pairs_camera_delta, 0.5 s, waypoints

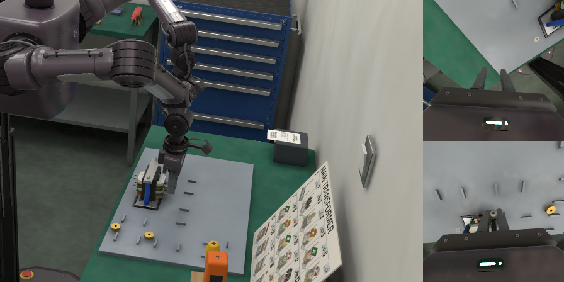R -111 130 1689, -11 88 46, -11 45 -89, 16. L -112 -71 1918, -12 88 45, -76 22 -62, 31. Base. Camera 975, 12 -88 -46

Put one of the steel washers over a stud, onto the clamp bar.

R: position x=-54 y=-62 z=-41 rotation rx=+0.1 ry=-0.6 rz=+0.2 grip=-6 | L: position x=+0 y=+0 z=+0 | base forward=+0 left=+0 turn_left=+0.0
